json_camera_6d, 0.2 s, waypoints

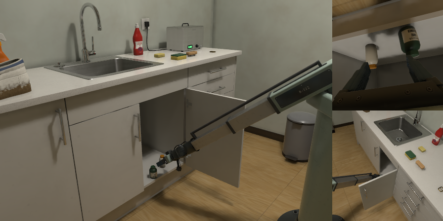R -15 342 1837, -52 42 74, -72 25 -64, 87. Camera 1051, -2 -94 -34
{"arm": {"position": [-0.015, 0.342, 1.837], "rotation": [0.459, 0.871, -0.177, -0.722, 0.250, -0.645], "gripper": 0.087}}

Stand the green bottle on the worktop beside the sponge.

{"arm": {"position": [-0.045, 0.362, 1.807], "rotation": [0.487, 0.861, -0.151, -0.679, 0.264, -0.685], "gripper": 0.087}}
